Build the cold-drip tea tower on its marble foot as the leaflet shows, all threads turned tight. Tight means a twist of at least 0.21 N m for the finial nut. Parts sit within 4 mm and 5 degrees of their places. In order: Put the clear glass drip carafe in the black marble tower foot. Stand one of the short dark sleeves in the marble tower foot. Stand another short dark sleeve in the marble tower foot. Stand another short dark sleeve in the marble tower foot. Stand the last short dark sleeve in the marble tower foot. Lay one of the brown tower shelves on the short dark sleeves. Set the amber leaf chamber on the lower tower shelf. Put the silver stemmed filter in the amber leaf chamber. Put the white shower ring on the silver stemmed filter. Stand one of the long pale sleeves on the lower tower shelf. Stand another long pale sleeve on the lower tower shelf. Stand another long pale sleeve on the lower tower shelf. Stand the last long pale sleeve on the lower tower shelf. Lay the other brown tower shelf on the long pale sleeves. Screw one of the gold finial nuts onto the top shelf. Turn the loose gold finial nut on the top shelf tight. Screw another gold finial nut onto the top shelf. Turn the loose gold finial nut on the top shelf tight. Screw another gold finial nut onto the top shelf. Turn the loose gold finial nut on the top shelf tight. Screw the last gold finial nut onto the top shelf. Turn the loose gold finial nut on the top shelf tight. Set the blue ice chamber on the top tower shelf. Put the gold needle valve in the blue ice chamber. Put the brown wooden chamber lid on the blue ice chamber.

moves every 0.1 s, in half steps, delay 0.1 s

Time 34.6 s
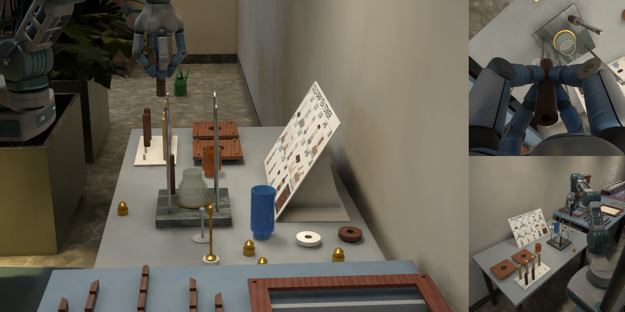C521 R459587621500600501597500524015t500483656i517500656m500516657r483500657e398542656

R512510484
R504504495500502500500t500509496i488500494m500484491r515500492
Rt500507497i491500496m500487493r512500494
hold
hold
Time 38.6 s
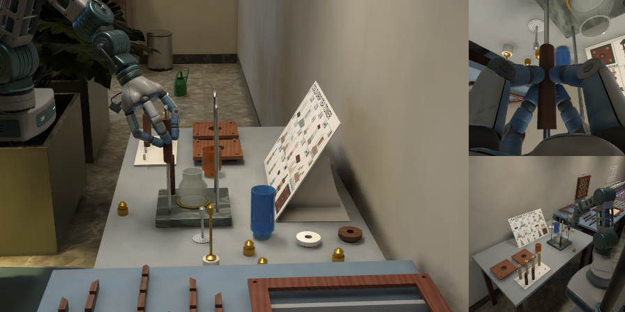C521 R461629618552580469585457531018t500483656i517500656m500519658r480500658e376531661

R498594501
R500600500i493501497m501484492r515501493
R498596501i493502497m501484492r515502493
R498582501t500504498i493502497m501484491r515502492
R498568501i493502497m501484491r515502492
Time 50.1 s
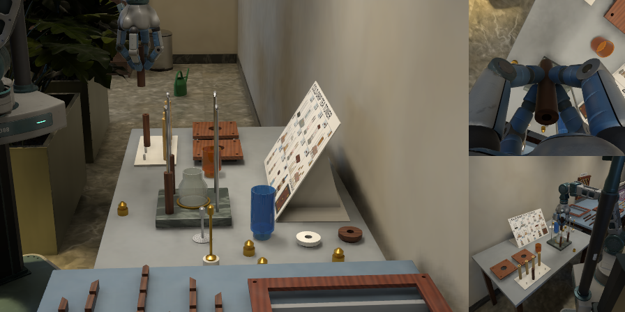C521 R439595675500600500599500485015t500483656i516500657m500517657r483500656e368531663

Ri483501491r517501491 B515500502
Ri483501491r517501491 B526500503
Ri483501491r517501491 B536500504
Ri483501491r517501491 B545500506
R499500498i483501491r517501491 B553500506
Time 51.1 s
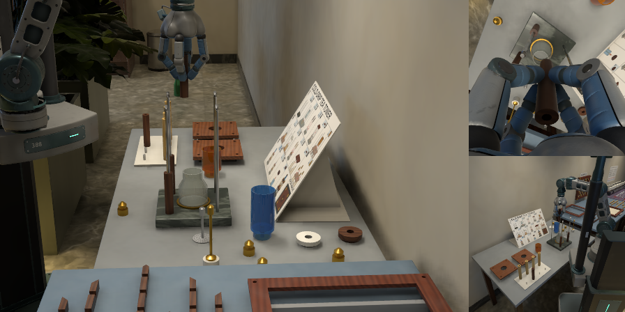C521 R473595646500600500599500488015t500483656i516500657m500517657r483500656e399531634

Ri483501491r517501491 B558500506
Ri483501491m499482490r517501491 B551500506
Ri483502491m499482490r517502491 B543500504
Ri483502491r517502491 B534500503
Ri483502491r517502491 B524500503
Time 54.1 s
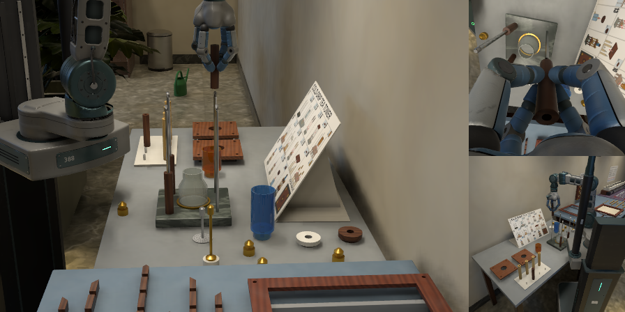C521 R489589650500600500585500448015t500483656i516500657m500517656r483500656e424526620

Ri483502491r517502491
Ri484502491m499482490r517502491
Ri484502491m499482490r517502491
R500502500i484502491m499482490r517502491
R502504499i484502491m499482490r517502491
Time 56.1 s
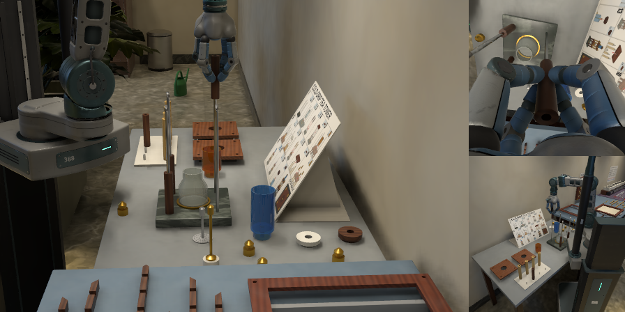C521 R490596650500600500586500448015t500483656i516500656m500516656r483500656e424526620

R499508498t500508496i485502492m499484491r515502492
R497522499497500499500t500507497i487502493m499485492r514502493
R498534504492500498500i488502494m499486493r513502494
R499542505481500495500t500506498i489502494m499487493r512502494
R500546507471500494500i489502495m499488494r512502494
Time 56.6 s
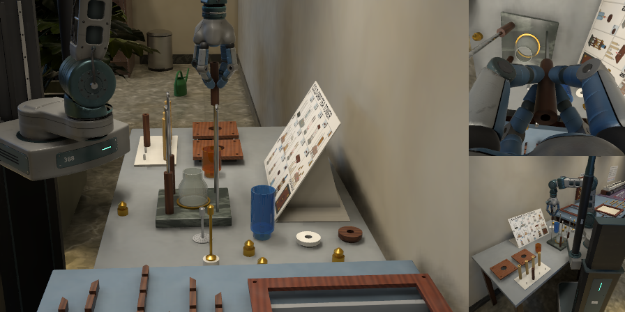C521 R489603650502600493585495448016t500482656i517500656m500517656r482500656e425526622

R499550505465500492500i490502495m499488494r512502494
R499552505463500492500t500505498i490502496m499488494r511502495
R497554506462500490500i491502496m499488494r512502494
R497554506462500490500i491502496m499487494r512502494
R497554506462500490500i491502496m499487493r512502493
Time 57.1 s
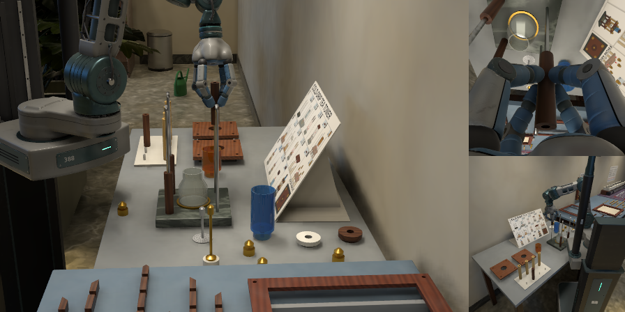C521 R489615650508594466584475452016t500482656i516500656m500518657r481500657e431527635

R497552506464500491500i491502496m499487493r512502494
R499548505467500491500i491502496m499487493r512502494
R498548504475500493500i492502496m499486492r513502493
R498556504484500496500t500504498i492502496m499486492r513502493
R498570501492500498500i492502497m498485493r514502493
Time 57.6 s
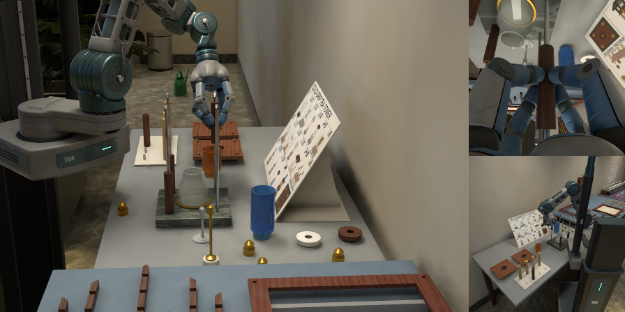C521 R489628651514581442582458461018t500483656i516500656m500519658r480500658e439533654

R498586501i492503497m498485492r514503493
R498596501i493503497m498485492r514503493
R498598501i493503497m498485492r514503493
R498586501t500503499i493503497m498485492r515503492
R498572501i493503497m498485492r514503492
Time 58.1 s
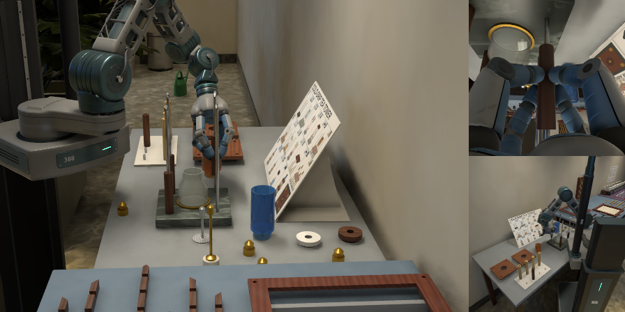C521 R489651651514579440582457462018t500482656i517500656m500520658r479500658e447543664

R498556501i493503497m498485492r515503492
R500540500i493503497m498485492r514503492
R498524501i494503498m498485492r515503493
R498510501i494503498m498485492r515503493
Ri494503498m498484492r515503493
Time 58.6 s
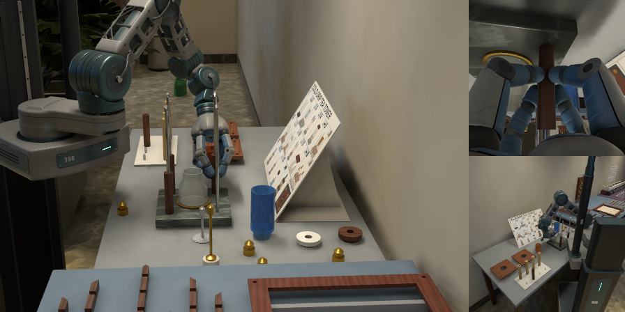C521 R489663651514579441582457462018t500482656i517500656m500520658r479500657e452551670

Ri494503498m498484491r515503492
Ri494503498m497484491r515503492
Rt500501500i497502499m499492496r508502496
R499500503t500500501i499500500m500500501r500500501
Rt500498500i502500500m500502500r498500500
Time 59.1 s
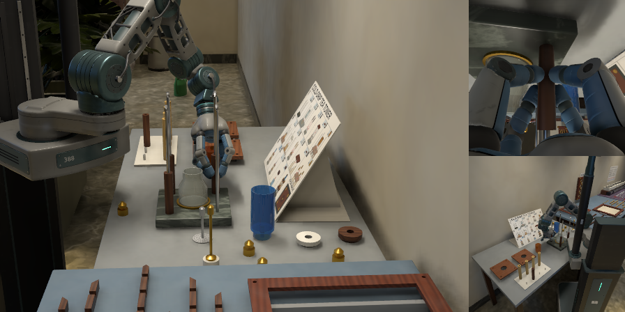C521 R489663651514579441582457462019t500482656i517500656m500520658r479500658e452551670

Rt500496500i504500500m500504500r496500500
Rt500489500i512500500m500511499r490500499
Rt500483500i519500500m500517498r484500498
Ri515500500m500513499r488500499
R500498500t500497501i504500501m500502500r499500500
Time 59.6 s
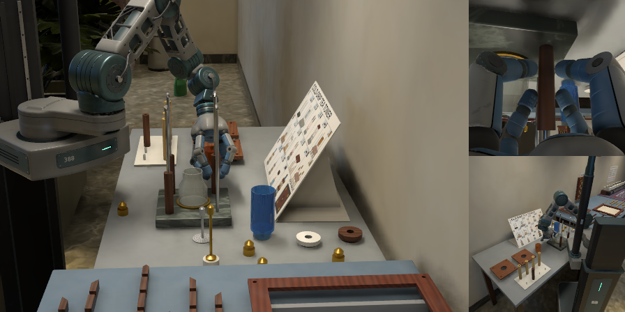C521 R489663651514579441582457462051t500466657i533500657m500535657r465500657e452551670

R496486509t500497501i504500501m500502501r498500501
R493468525m500501500
R491446540r497500500
R487432554
R481434567504498502500
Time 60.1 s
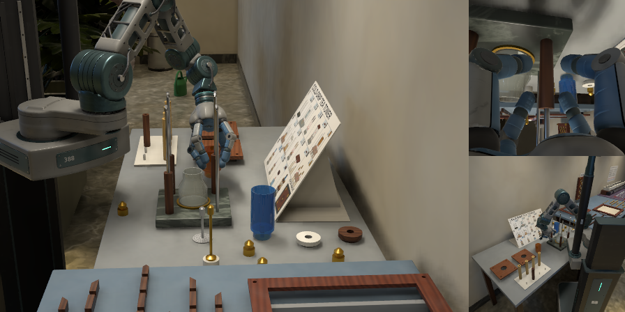C521 R488654658515579441582457462055t500463658i537500658m500537657r463500658e449547670

R472444579509498504500
R460454583515498505500
R447460584516498507500
R435464579516498507500
R429466576517498506500
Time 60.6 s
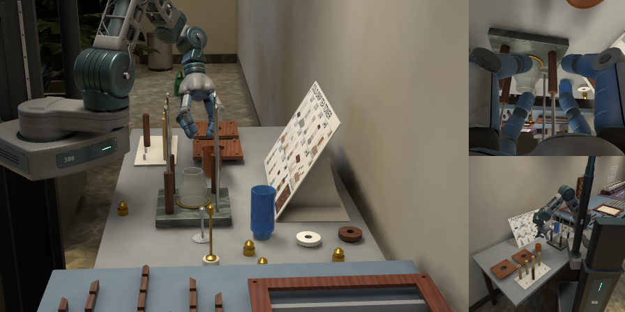C521 R477641679513586450584464460055t500463658i537500658m500537657r463500658e440539670

R426472575517498506500
R427478577517498506500
R429484581517498506500
R431488584518498508500
R434494585518498508500
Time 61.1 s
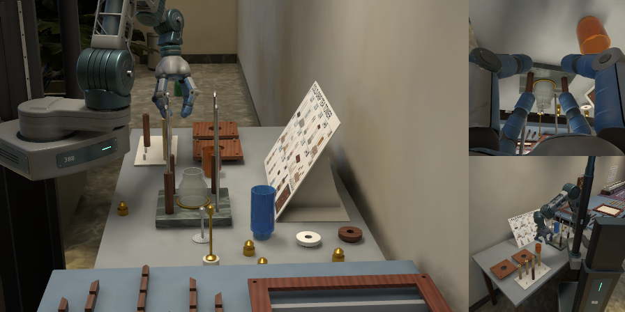C521 R458635700510593465587475457055t500463658i537500658m500537657r463500658e431534668

R437500590517498506500
R440506592517498506500e492516526
R444512595518496508500
R450516594518498508500
R452520597519498505500
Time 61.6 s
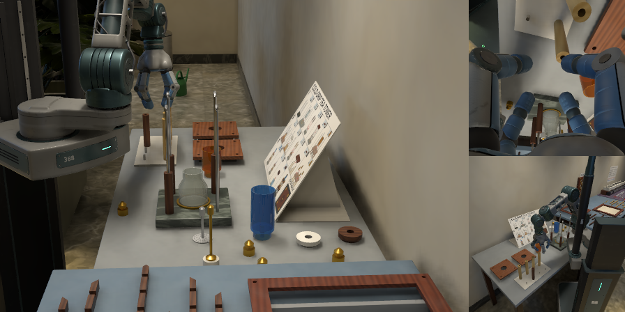C521 R441636724505598479589486456055t500463658i537500658m500537657r463500658e428537674

R455526598519498505500
R459530596519500505500
R467532586519500505500
R473534573516500504500
R482532552514500504500
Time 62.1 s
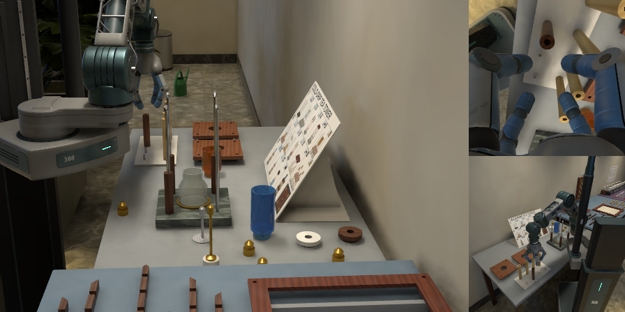C521 R431643749501600494590496456055t500463658i537500658m500537657r463500657e426543688

R491532536
R495522519505500501500
R498510508
hold
hold
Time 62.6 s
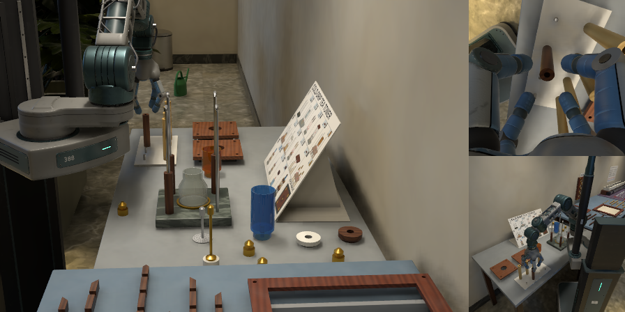C521 R428648756500600499590500456055t500463658i537500658m500537657r463500657e426547693

R502524499t500509500i491500500m500492500r508500500
R501550497t500512500i487500500m500488500r512500500
R500568500t500513500i487500500m500488500r512500500
R500572500t500513500i487500500m500488500r512500500
R500560500t500506500i492500500m500488500r512500500
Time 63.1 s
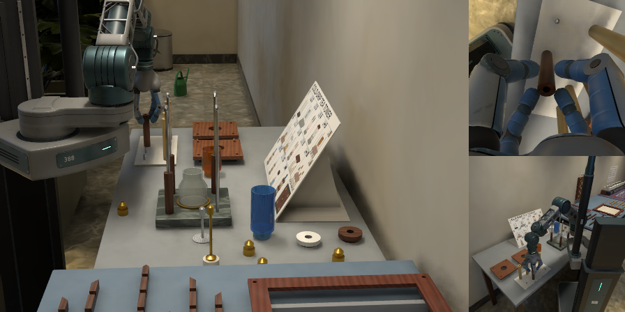C521 R428659756500600499590500456032t500475658i525500658m500526657r474500658e426551697

R500544500t500506500i494500500m500495500r505500500
R500522500t500504500i496500500m500495500r505500500
R499508498t500505498i494500497m500496497r505500497
Rt500508495i487500493m500488493r512500493
Rt500511494i483500491m500484491r516500491
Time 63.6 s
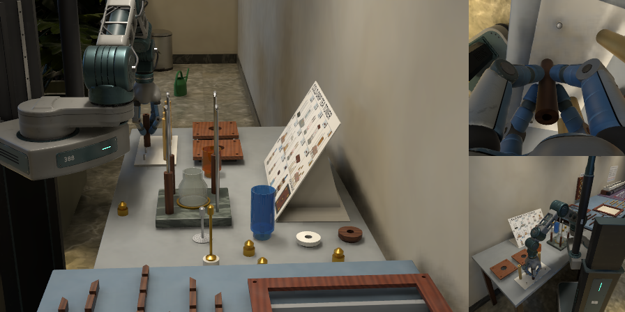C521 R428667756500600500590500456017t500483658i518500658m500519657r482500657e426556700

hold
Rt500511494i483500490m500483491r517500491
Ri482500490m500482491
Rt500511494
hold
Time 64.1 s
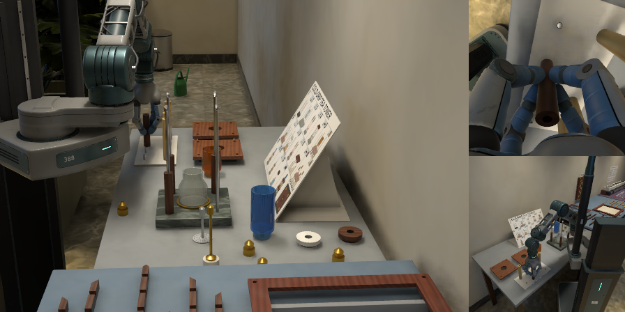C521 R428667756500600500590500456015t500484656i517500657m500517656r483500656e426556700

hold
R500474500
R499450498
R497440488
R497442474
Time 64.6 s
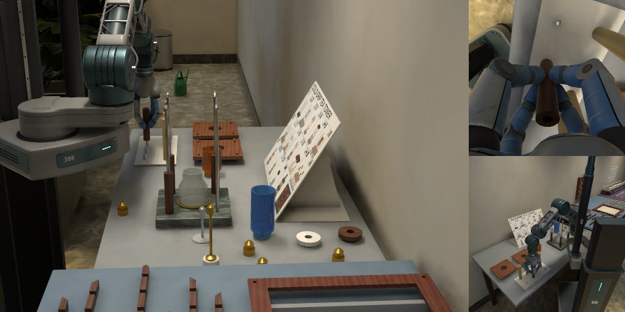C521 R428660755500600500590500456015t500484656i517500657m500517657r483500656e426553698

R504436451
R514430432
R523430420500492500500
R529434418500486500500
R534438415498482501500
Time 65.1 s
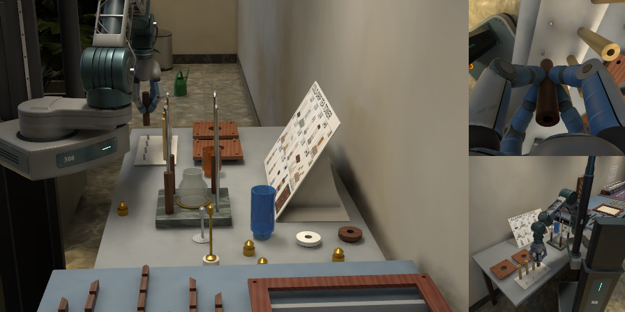C521 R432643740500600501591500459015t500484656i517500657m500517657r483500656e427540681

R538440413498480501500i482501490m499482490r517501490
R540444414498480501500i482501490m499482490r517501490
R540446414497480499500i482501490m499482490r517501491
R542448413497480499500i482501490m499482490r517501491
R545450411498480501500i482501490m499482490r517501491
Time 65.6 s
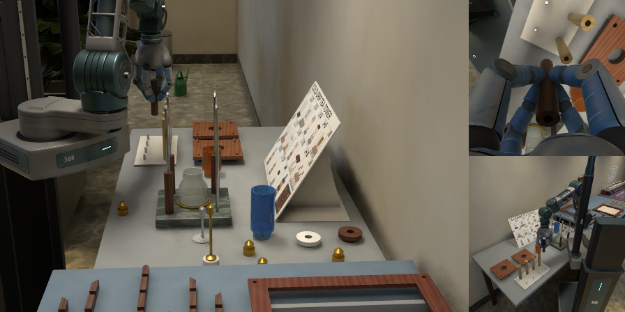C521 R442627717500600501597500476015t500484656i517500657m500517656r483500656e428530656

R548454412498480501500i482501490m499482490r517501491
R550456411497480499500i482502490m499482490r517502491
R551458413497480499500i482502490m499482490r517502491
R550460411498480501500i482502490m499482490r517502491
R552460410498480501500i482502490m499482490r517502491
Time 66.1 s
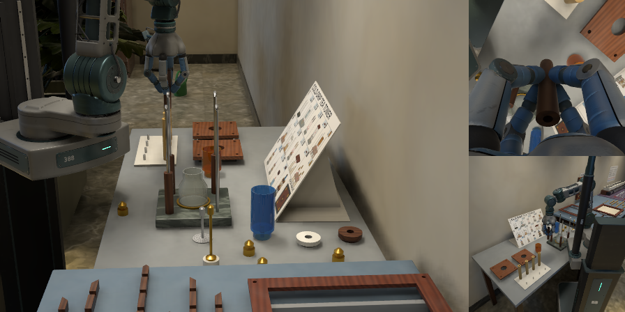C521 R455615694500600501600500494015t500484656i517500657m500517656r483500656e425526634

R552462410497480499500i482502490m499482490r517502491
R552464410497480499500t500511495i482502490m499482490r517502491
R552464410498480501500i482502490m499482490r517502491
R552464410500480500500i482502490m499482490r517502491
R551466408499480498500i482502490m499482490r517502491
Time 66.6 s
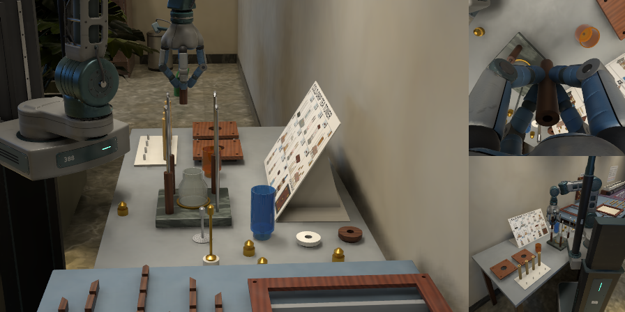C521 R469605669499600501599500513015t500484657i517500657m500517656r483500656e419525620

R549466409497480499500i482502490m499482490r517502491
R546464408497480499500i482502490m499482490r517502491
R546464408500480500500i482502490m499482490r517502491
R545464407500480500500i482502490m499482490r517502491
R542466406497480499500i482502490m499482490r517502491
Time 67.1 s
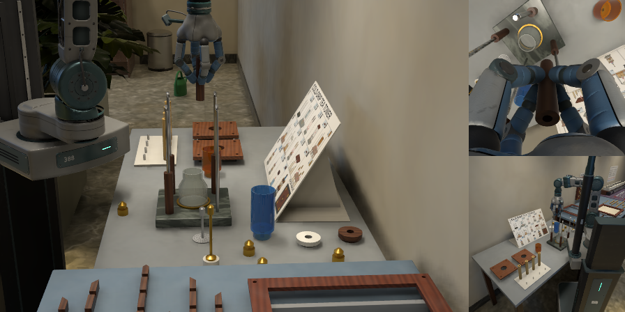C521 R481596645500600501595500531015t500483657i517500657m500517656r483500656e416525614

R539468408497480499500i482502490m499482490r517502491
R533472418499482498500i482502490m499482490r517502491
R527478431500484500500i482502490m499482490r517502491
R521490448498490501500i482502490m498482490r517502491
R514502464497494499500i482503490m498482490r517503491
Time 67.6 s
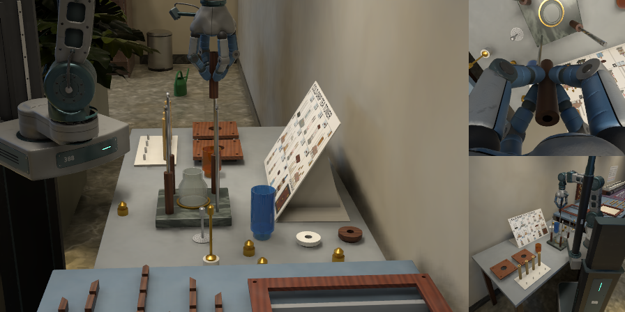C521 R490588623499600501588500547015t500484657i517500657m500517656r483500656e419526611

R506504483499498498500i482503490m498482490r517503491
Ri482503490m498482490r517503491
Ri482503490m498482490r517503491
R501500502i482503490m498482490r517503491
Ri482503490m498482490r517503491
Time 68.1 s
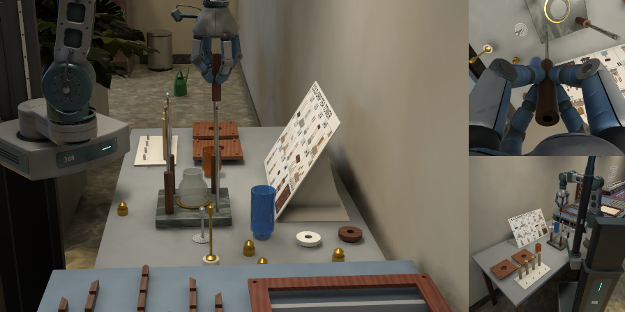C521 R492589620500600500588500548015t500484657i517500657m500517656r483500656e420526610

R500504500i482503490m498482490r517503491
R501506502i482503490m498482490r517503491
R501508502i482503490m498482490r517503491
R500508500i482503490m498482489r517503491
R500510500i482503490m498482489r517503491
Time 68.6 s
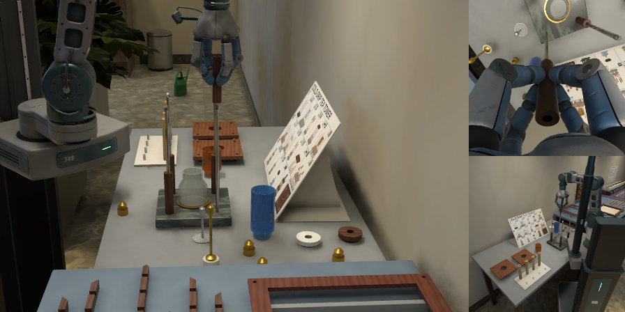C521 R492591620500600500588500548015t500483657i517500657m500517656r483500656e420526610

R500510500i482503490m498482490r517503491
R500510500i482503490m498482490r517503491
R499508498i482503490m498482490r517503491
R500508500i482503490m498482490r517503491
R500510500i482503490m498482490r517503491
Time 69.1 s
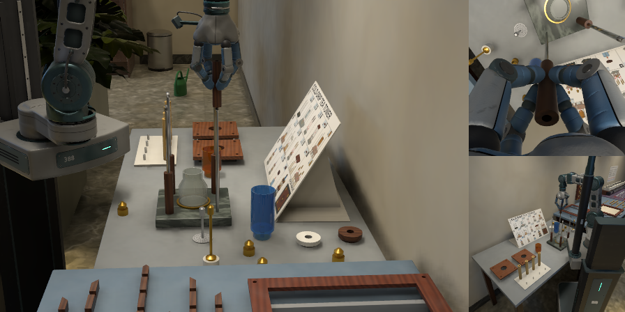C521 R492593620500600500588500548015t500483657i517500657m500517656r483500656e420526610

R500510500i482503490m498482490r517503491
R500510500i482503490m498482490r517503491
R500508500i482503490m498482490r517503491
R500508500i482503490m498482490r517503491
R500498500i482503490m498482490r517503491
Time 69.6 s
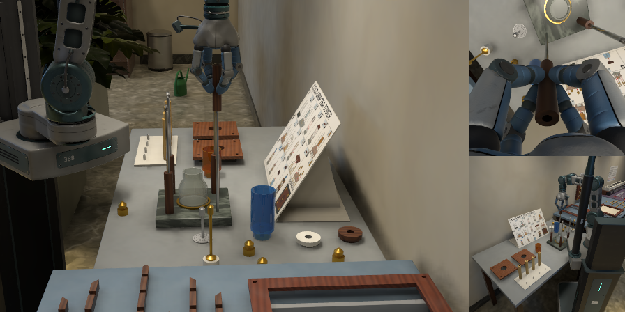C521 R492596620500600500588500548015t500483657i517500657m500517656r483500656e420526610

Ri482503490m498482490r517503491
Ri482503490m498482490r517503491
Ri482503490m498482490r517503491
Ri482503490m498482490r517503491
Ri482503490m498482490r517503491
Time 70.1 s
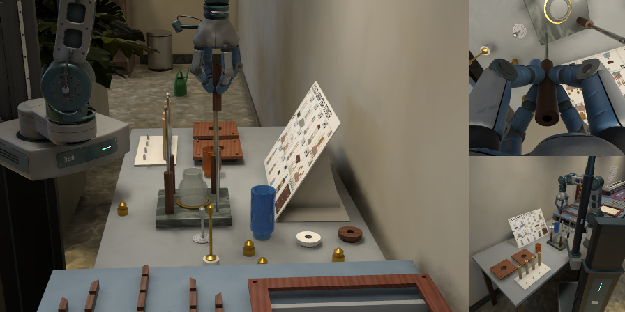C521 R492595620500600500588500548015t500483657i517500657m500517656r483500656e420526610

Ri482503490m498482490r517503491
R500498500i482503490m498482490r517503491
R500496500i482503490m498482490r517503491
Ri482503490m498482490r517503491
Ri482503490m498482490r517503491
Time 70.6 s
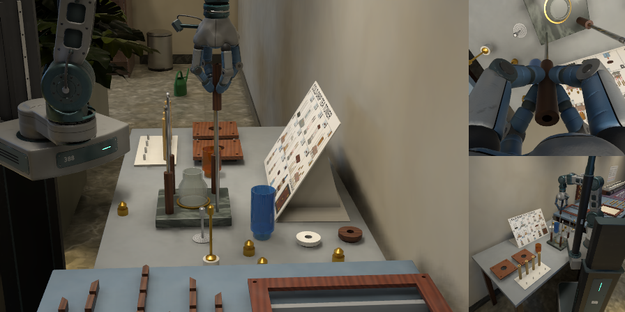C521 R492595620500600500588500548015t500483657i517500657m500517656r483500656e420526610

Ri482503490m498482490r517503491
Ri482503490m498482490r517503491
Ri482503490m498482490r517503491
R499498498i482503490m498482490r517503491
R498500497i482503490m498482490r517503491
